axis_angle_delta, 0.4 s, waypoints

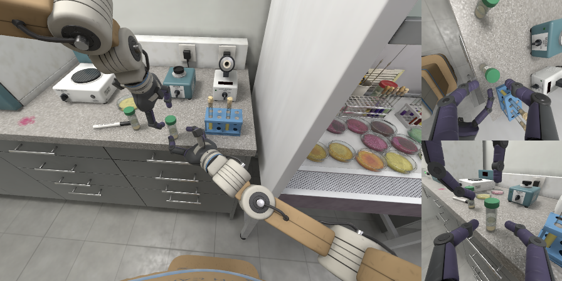R 469 132 66, 72 67 -20, 68 -73 0, 47, tips 0 -32 146, 0 32 147. L 489 176 130, 38 -9 -92, 90 -19 39, 47, tips 0 32 146, 0 -32 147. Camera 97 8 482, 65 5 -76, 8 -100 0

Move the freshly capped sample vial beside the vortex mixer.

right position: 0.0 0.0 0.0; gripper: 4.7; thumb: 0.0 -0.1 0.0; index: 0.0 0.0 0.0
left position: -1.2 0.3 0.2; rotation: 0.40 -0.37 -0.84 44.8; gripper: 4.7; thumb: 0.0 0.0 0.0; index: 0.0 0.0 0.0
